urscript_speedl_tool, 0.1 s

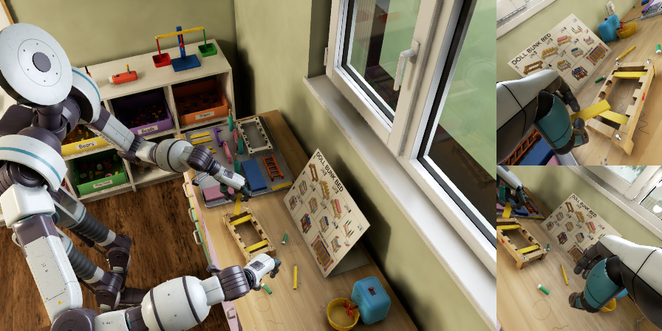R -12 1355 806, 12 98 14, 66 -18 73, 40, tips 22 27 153, 34 88 154, 9 88 154. L -105 1458 1239, 17 99 -4, -96 17 20, 7, tips 25 -39 133, 26 -75 137, 9 -56 79. Base. Camera 1564, -3 71 70, 100 5 0

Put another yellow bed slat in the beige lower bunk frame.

speedl(in_tool([0.000, 0.000, 0.000, 0.00, 0.00, 0.00]), a=5) # right
rq_move(169) # right
set_thumb([0.000, 0.000, 0.000]) # right
set_index([0.000, 0.000, 0.000]) # right
set_middle([0.000, 0.000, 0.000]) # right
speedl(in_tool([0.039, -0.029, 0.004, -0.01, 0.06, 0.30]), a=5) # left
rq_move(255) # left
set_thumb([0.000, 0.000, 0.000]) # left
set_index([0.000, 0.000, 0.000]) # left
set_middle([0.000, 0.000, 0.000]) # left
set_base([0.000, 0.000, 0.00])
